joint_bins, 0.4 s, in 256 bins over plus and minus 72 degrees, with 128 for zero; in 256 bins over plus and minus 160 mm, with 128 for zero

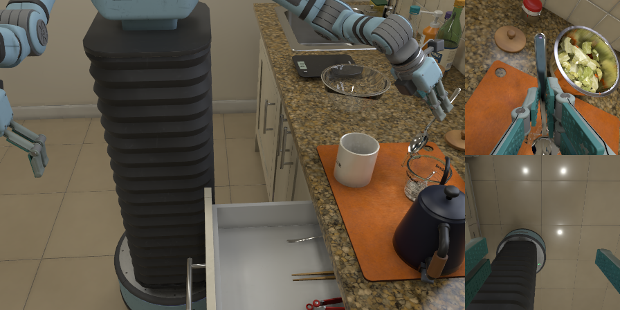R joints 70 0 45 0 -115 0, 553 -212 358, 0 0 -100, 0 -100 0, 120. L joints 21 58 82 15 -97 -79, 353 662 330, 1 65 -76, 89 35 31, 9. Torso joints 487. Camera 1135 143 829, -79 6 -61, 7 100 1

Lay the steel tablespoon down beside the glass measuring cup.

128 128 128 128 128 128 255 131 139 111 164 127 131 0 128
